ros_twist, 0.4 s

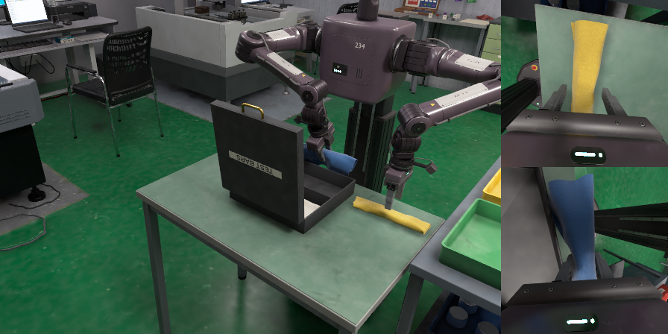R 259 18 97, -47 0 -88, -88 -3 47, 39. L 328 322 64, 0 0 -100, 100 5 0, 68. Base. Camera 1467 732 797, -65 -58 -48, -67 74 1

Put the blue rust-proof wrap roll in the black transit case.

right_twist: {linear: {x: 0.041, y: 0.001, z: -0.006}, angular: {x: 0.00, y: 0.00, z: 0.00}}
right_gripper: {position: 0.031}
left_twist: {linear: {x: 0.000, y: 0.000, z: 0.000}, angular: {x: 0.00, y: 0.00, z: 0.00}}
left_gripper: {position: 0.068}
cmd_vel: {linear: {x: 0.000, y: 0.000}, angular: {z: 0.000}}
